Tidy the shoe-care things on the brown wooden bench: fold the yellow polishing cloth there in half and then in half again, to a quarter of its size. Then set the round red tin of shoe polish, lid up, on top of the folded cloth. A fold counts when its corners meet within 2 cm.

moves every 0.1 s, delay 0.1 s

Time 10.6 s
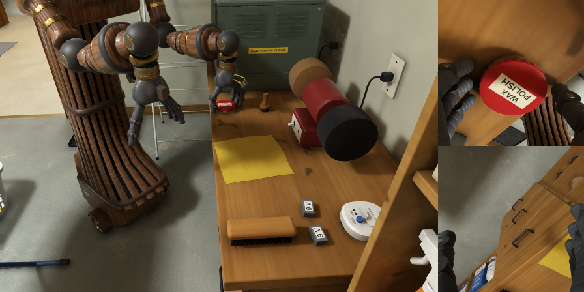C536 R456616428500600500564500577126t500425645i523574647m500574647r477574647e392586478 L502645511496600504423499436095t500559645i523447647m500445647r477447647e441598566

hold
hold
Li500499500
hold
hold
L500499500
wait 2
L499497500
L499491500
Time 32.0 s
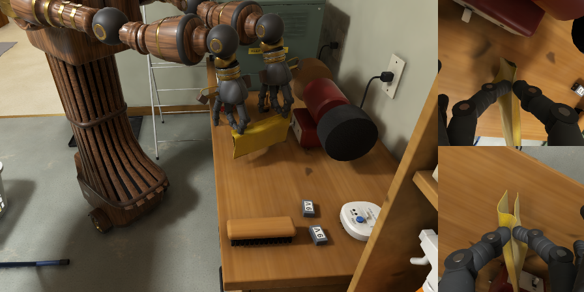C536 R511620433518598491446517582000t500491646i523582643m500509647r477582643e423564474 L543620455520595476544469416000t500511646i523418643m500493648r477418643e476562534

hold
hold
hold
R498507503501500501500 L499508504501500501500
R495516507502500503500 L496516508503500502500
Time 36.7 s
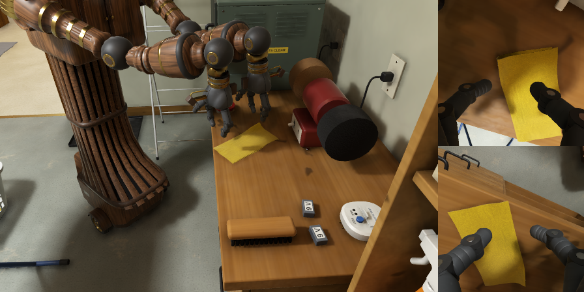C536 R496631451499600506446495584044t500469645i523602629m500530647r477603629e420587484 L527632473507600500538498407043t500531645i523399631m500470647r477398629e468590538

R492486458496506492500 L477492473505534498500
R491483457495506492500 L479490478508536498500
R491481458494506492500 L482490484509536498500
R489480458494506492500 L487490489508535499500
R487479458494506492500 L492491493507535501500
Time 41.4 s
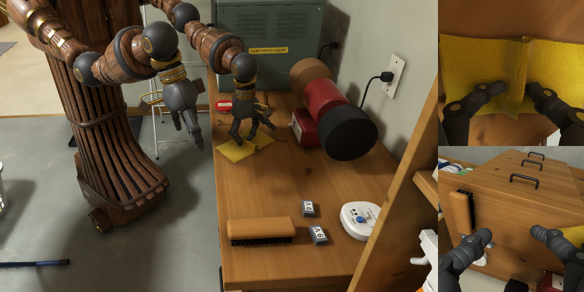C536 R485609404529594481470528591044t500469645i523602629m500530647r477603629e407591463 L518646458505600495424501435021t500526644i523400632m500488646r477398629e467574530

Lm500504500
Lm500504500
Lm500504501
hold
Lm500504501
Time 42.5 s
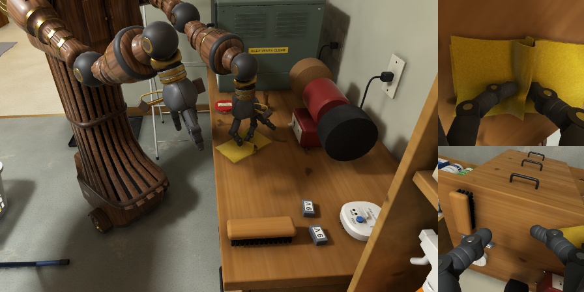C536 R485609404529594481470528591044t500469645i523602629m500530647r477603629e407591463 L518646458505600495424501435008t500526644i523400632m500500645r477398630e467574530

Lt500495499i500505504r500506505
Lt500495499i500504503r500506505
Lr500507505
Li500503502r500506504
hold
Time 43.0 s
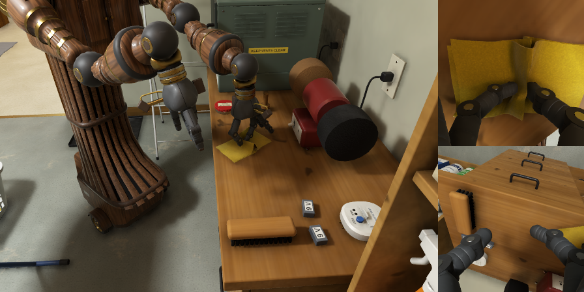C536 R485609404529594481470528591044t500469645i523602629m500530647r477603629e407591463 L518646458505600495424500435005t500524644i523409639m500501645r477407637e467574530

L500503502r500505503
L500498502i500501500r500505503
L500492502i500501501r500505503
L500482500i500502501r500504502
L499477500t500496499i500504502m500506497
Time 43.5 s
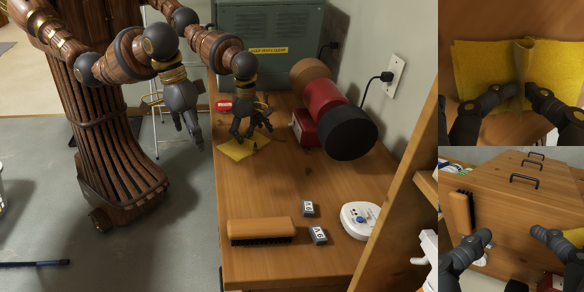C536 R485609404529594481470528591044t500469645i523602629m500530647r477603629e407591463 L518644458505600496424501435002t500522644i523412640m500502645r477415642e467577531

L499484500i500502501r500502501
L499495501i500503501r500502501
Li500503502r500502501
L500500500i500504502r500502501
hold
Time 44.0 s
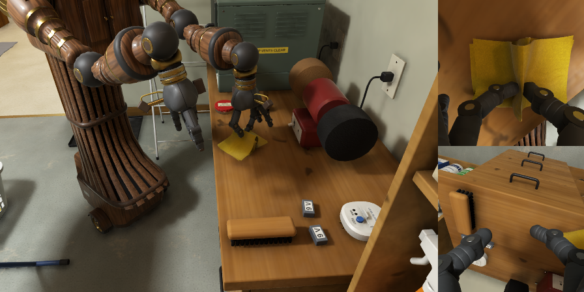C536 R485609404529594481470528591044t500469645i523602629m500530647r477603629e407591463 L518639458505600496424501435001t500521644i523417643m500502645r477419644e466579531

Li500501500r500502500
Li500501500
Li500502501r500502501
L500493500500500501500i500503501
L500480500502500503500
L501469500503507502500
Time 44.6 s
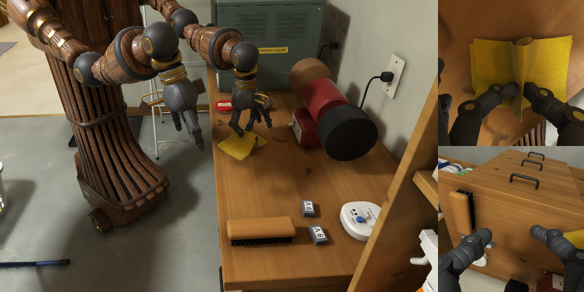C536 R485609404529594481470528591044t500469645i523602629m500530647r477603629e407591463 L518638458504600496424500435001t500521644i523421645m500502645r477421645e466578531

L504462499502520500500
L505467499501530499500
L507480499501533497500
L506494499502534495500
L507497498502534495500
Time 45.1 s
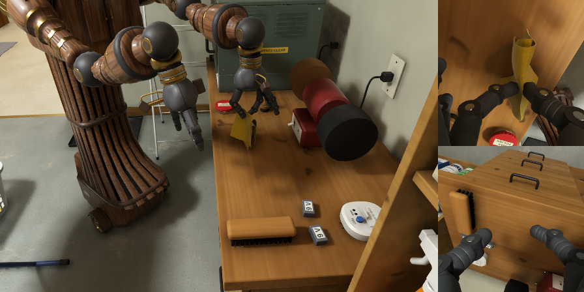C536 R485609404529594481470528591044t500469645i523602629m500530647r477603629e407591463 L520622457504600498405503470001t500521644i523422645m500502645r477422645e469561529

L506499498502534495500e500503500
L506498498502533495500
L505500498502529495500
L504500499500520495500
L502501500498514496500
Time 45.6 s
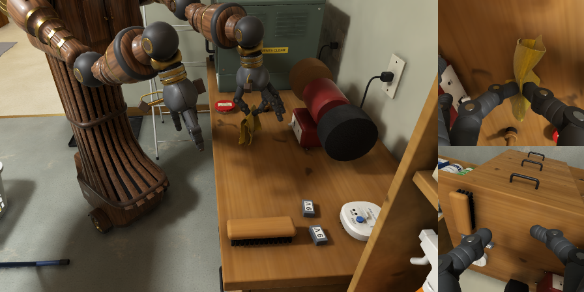C536 R485609404529594481470528591044t500469645i523602629m500530647r477603629e407591463 L524621456512599497406512532001t500521644i523422645m500502645r477422645e468563529

L501501501497512497500
L501500501497511497500
L502500501497511496500
L503501500496515495500
L504503499494524493500
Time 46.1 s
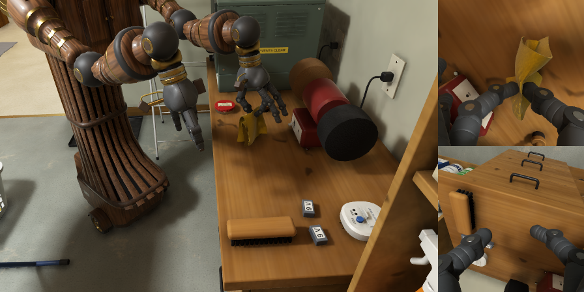C536 R485609404529594481470528591044t500469645i523602629m500530647r477603629e407591463 L525621456518598489418521553001t500521644i523422645m500502645r477422645e465580531

L506503500491531492500
L507504501488534492500
L506503501489527493500
L503501501494513496500
L501500500499504499500
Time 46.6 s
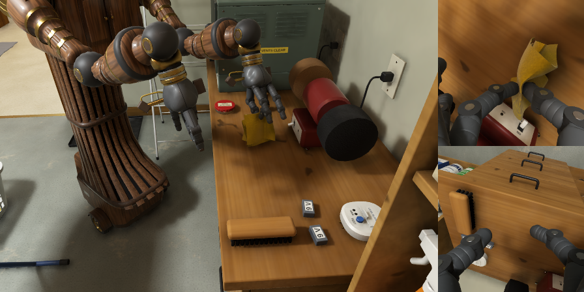C536 R485609404529594481470528591044t500469645i523602629m500530647r477603629e407591463 L528623456519591462459542581001t500521644i523422645m500502645r477422645e463597538

hold
hold
hold
hold
hold
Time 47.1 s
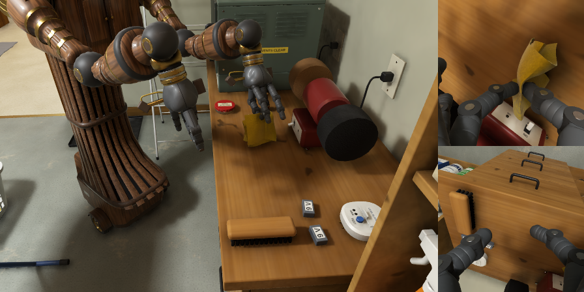C536 R485609404529594481470528591044t500469645i523602629m500530647r477603629e407591463 L529623456518590461462543582001t500521644i523422645m500502645r477422645e463597539

hold
hold
hold
hold
hold
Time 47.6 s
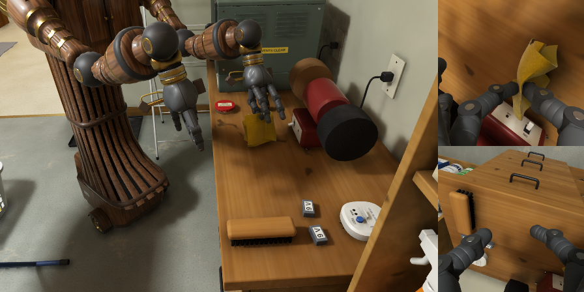C536 R485609404529594481470528591044t500469645i523602629m500530647r477603629e407591463 L529623456518590461462543582001t500521644i523422645m500502645r477422645e463597539

L497503506496500499500
L494506513493499497500
L491507520492499496500
L489506523492499496500
L488507526494499497500
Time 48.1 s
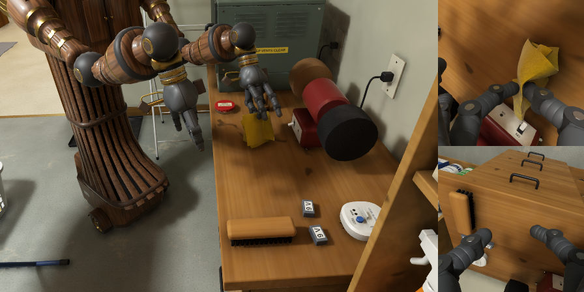C536 R485609404529594481470528591044t500469645i523602629m500530647r477603629e407591463 L526625460522586454463551577001t500521644i523422645m500502645r477422645e458608544

L488508526497500499500
L489511524499500500500
L489513523
L490515522
L491517520500500501500
